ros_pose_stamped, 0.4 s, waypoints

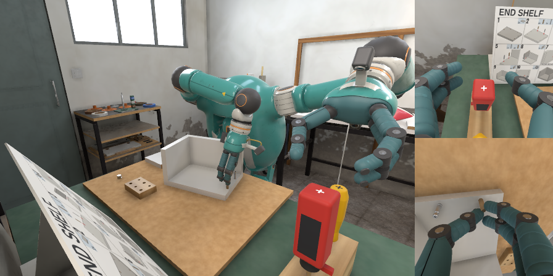R 486 161 66, 20 -18 -96, 98 12 18, 0, tips 0 -9 145, 12 8 147, -12 5 145. L 706 424 273, 84 -20 -50, -24 -97 0, 61, tips 0 40 145, 12 -39 146, -12 -39 146. Base. Camera 1002 434 391, -80 -51 -32, -54 84 -3
right_pose: {position: {x: 0.4856, y: 0.1615, z: 0.0656}, orientation: {x: 0.663, y: 0.736, z: -0.001, w: 0.135}}
right_gripper: {position: 0.0000}
right_thumb: {thumb_x: 0.0000, thumb_y: -0.0086, thumb_z: 0.1453}
right_index: {index_x: 0.0115, index_y: 0.0082, index_z: 0.1469}
right_middle: {middle_x: -0.0115, middle_y: 0.0047, middle_z: 0.1450}
left_pose: {position: {x: 0.7065, y: 0.4241, z: 0.2725}, orientation: {x: 0.861, y: -0.104, z: 0.495, w: 0.059}}
left_gripper: {position: 0.0612}
left_thumb: {thumb_x: 0.0000, thumb_y: 0.0397, thumb_z: 0.1451}
left_index: {index_x: 0.0115, index_y: -0.0387, index_z: 0.1463}
left_middle: {middle_x: -0.0115, middle_y: -0.0387, middle_z: 0.1462}
base: {forward: 0.0000, left: 0.0000, turn_left: 0.000}

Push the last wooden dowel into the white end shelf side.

right_pose: {position: {x: 0.4852, y: 0.1620, z: 0.0655}, orientation: {x: 0.663, y: 0.737, z: -0.001, w: 0.135}}
right_gripper: {position: 0.0035}
right_thumb: {thumb_x: 0.0000, thumb_y: -0.0120, thumb_z: 0.1452}
right_index: {index_x: 0.0115, index_y: 0.0115, index_z: 0.1471}
right_middle: {middle_x: -0.0115, middle_y: 0.0083, middle_z: 0.1450}
left_pose: {position: {x: 0.7064, y: 0.4240, z: 0.2727}, orientation: {x: 0.861, y: -0.104, z: 0.495, w: 0.059}}
left_gripper: {position: 0.0622}
left_thumb: {thumb_x: 0.0000, thumb_y: 0.0404, thumb_z: 0.1451}
left_index: {index_x: 0.0115, index_y: -0.0390, index_z: 0.1463}
left_middle: {middle_x: -0.0115, middle_y: -0.0390, middle_z: 0.1462}
base: {forward: 0.0003, left: 0.0001, turn_left: 0.000}
